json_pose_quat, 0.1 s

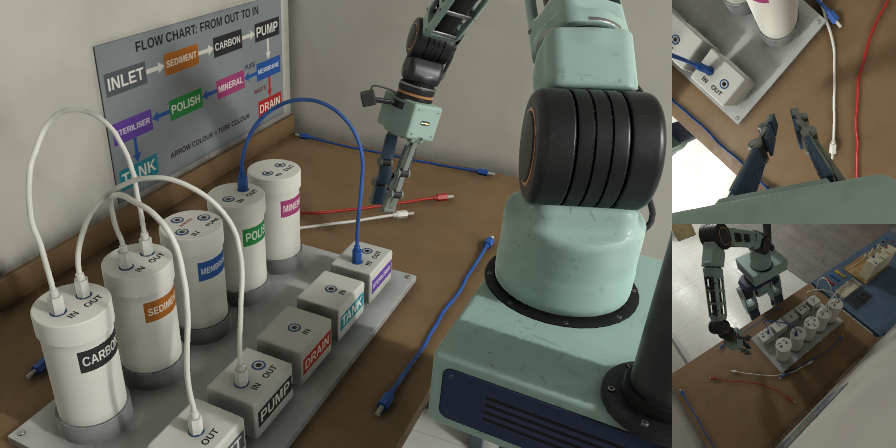R 404 -379 95, 14 25 -96, 85 -52 -1, 26. Base. Camera -51 606 626, 43 -77 -48, -87 -50 1
{"arm": {"position": [0.404, -0.379, 0.095], "rotation": [0.076, -0.864, -0.483, -0.122], "gripper": 0.026}, "base": [0.000, 0.000, 0.000]}

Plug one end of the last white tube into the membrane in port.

{"arm": {"position": [0.415, -0.413, 0.086], "rotation": [0.014, -0.892, -0.452, -0.009]}}
